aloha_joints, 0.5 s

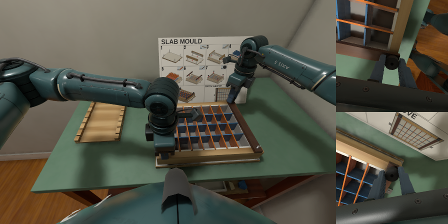R joints 82 34 -80 66 -98 92 166, 582 -245 91, 0 0 -100, 71 -70 0, 26. L joints 86 22 -92 119 86 -89 -166, 323 25 91, 0 0 -100, -99 -11 0, 27. Torso joints 410. Base. Head 3 46. Camera 110 4 479, 70 3 -72, 5 -100 0
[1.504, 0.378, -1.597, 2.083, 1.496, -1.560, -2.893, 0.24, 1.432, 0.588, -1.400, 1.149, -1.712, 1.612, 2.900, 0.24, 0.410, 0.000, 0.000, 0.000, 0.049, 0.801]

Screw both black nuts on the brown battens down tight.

[1.505, 0.376, -1.597, 2.082, 1.496, -1.562, -2.912, 0.38, 1.431, 0.586, -1.400, 1.150, -1.713, 1.612, 2.923, 0.38, 0.410, 0.000, 0.000, 0.000, 0.051, 0.801]
